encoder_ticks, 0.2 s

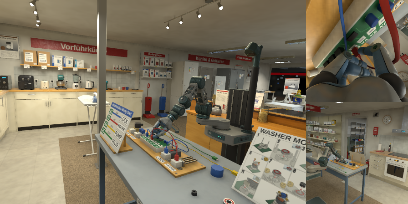R joints 30 -49 26 115 14 -11 13, 746 22 72, 78 2 -63, 63 3 78, 0, tips 0 24 126, 16 0 154, 0 -18 91, -16 0 155. Torso joints 554. Base. Camera 1295 1003 467, -47 -87 -15, -88 47 5
2387,1494,2348,3356,2202,1926,2198,0,0,24,126,16,0,154,0,-18,91,-16,0,155,554,0,0,2048

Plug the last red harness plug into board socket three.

2385,1498,2361,3351,2199,1927,2197,0,0,28,121,-2,0,144,0,-22,93,2,0,144,554,0,0,2048
